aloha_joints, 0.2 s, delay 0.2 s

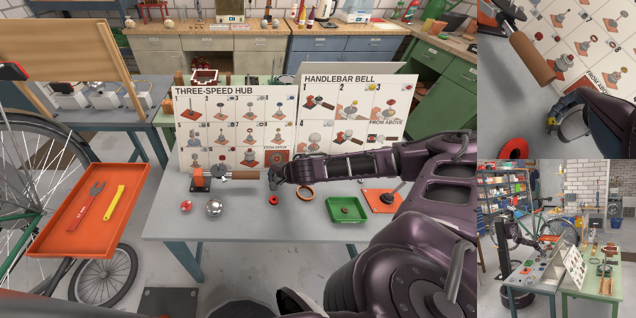R joints 89 82 -124 123 26 -48 83, 407 -325 12, 0 0 -100, 98 -18 0, 10, tips 13 27 105, 21 49 105, 6 50 105, -8 33 51, -18 34 46. Torso joints 681. Base. Head -27 47. Camera 121 -39 552, 61 -31 -73, -45 -89 0
[1.545, 1.426, -2.156, 2.150, 0.457, -0.843, 1.444, 0.12, 0.013, 0.027, 0.105, 0.021, 0.049, 0.105, 0.006, 0.050, 0.105, -0.008, 0.033, 0.051, -0.018, 0.034, 0.046, 0.681, 0.000, 0.000, 0.000, -0.470, 0.821]

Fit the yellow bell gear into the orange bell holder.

[1.588, 1.484, -2.108, 2.253, 0.445, -0.947, 1.439, 0.00, 0.014, 0.041, 0.101, 0.019, 0.043, 0.103, 0.005, 0.045, 0.103, -0.008, 0.034, 0.049, -0.018, 0.034, 0.045, 0.681, 0.000, 0.000, 0.000, -0.469, 0.821]
